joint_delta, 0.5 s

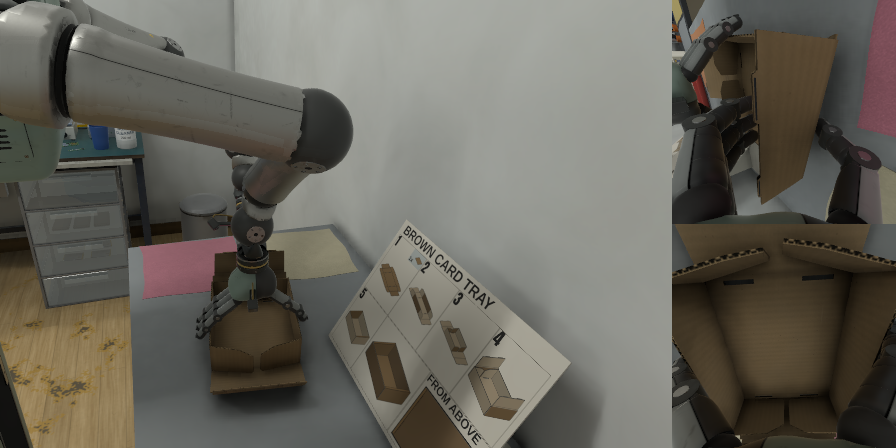R joints 80 12 -125 99 -55 -15 5, 398 -53 40, 0 0 -100, -98 18 0, 126, tips 0 -103 125, 23 102 128, 0 102 128, -23 102 129. L joints 69 45 -113 92 -28 21 34, 436 98 73, -14 -68 -72, 15 70 -70, 64, tips 0 43 145, 23 -38 147, 0 -38 147, -23 -38 147. Torso joints 856. Base. Camera 202 -793 670, 39 80 -45, 91 -41 8

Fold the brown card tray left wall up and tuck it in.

R496498496496504494498500t500504503i500498502m500500500r500502498 L442515532430563667465514t500508499i500492500m500492500r500492500
